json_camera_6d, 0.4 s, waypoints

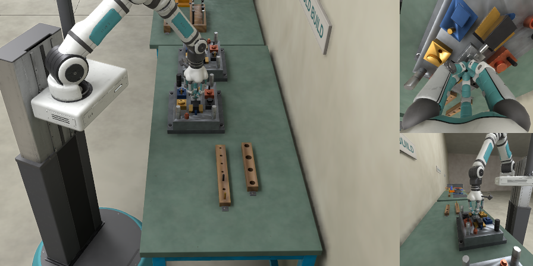R -19 -172 2075, -2 77 64, 97 17 -17, 1, tips 0 -9 147, 8 -3 147, 5 7 147, -5 7 146, -9 -3 147. Base. Camera 2164, 1 -77 -64
{"arm": {"position": [-0.019, -0.172, 2.075], "rotation": [0.236, -0.616, 0.751, 0.971, 0.165, -0.170], "gripper": 0.001, "thumb": [0.000, -0.009, 0.147], "index": [0.008, -0.003, 0.147], "middle": [0.005, 0.007, 0.147], "ring": [-0.005, 0.007, 0.146], "little": [-0.009, -0.003, 0.147]}, "base": [0.000, 0.000, 0.000]}

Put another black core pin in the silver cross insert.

{"arm": {"position": [-0.019, -0.169, 2.077], "rotation": [0.236, -0.623, 0.745, 0.972, 0.159, -0.176], "gripper": 0.000, "thumb": [0.000, -0.003, 0.144], "index": [-0.001, -0.002, 0.141], "middle": [0.000, -0.001, 0.142], "ring": [-0.001, 0.001, 0.142], "little": [0.001, 0.000, 0.141]}, "base": [0.000, -0.001, 0.000]}
